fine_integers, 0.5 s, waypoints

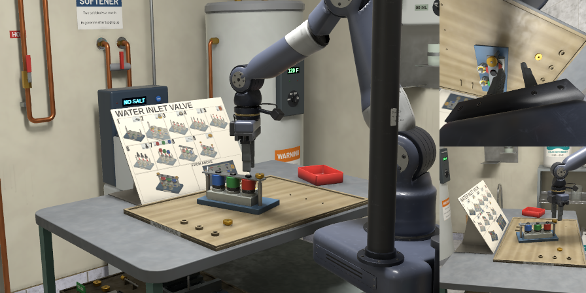R 418 197 146, 0 -1 -100, -78 62 -1, 37. Base. Camera -988 910 501, 90 -40 -19, -41 -91 -2
41830,19687,14564,-13650,28273,-115,3666,0,0,0

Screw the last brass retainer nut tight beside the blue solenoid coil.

38050,27209,5295,-19767,24353,-26,3666,4,2,0
